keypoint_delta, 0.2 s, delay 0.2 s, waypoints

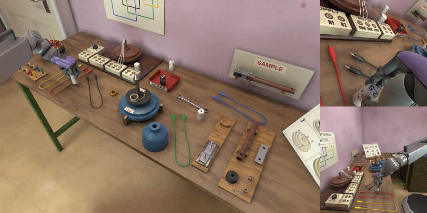R -437 637 872, 0 100 0, 100 0 7, 18, tips 15 29 122, 25 62 123, 6 62 123, -8 30 73, -16 31 63. Camera 696, -1 70 71, 100 1 0

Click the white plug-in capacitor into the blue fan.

R541446449513500503484500495t504528487i497485495m499485493r500498494l501499496
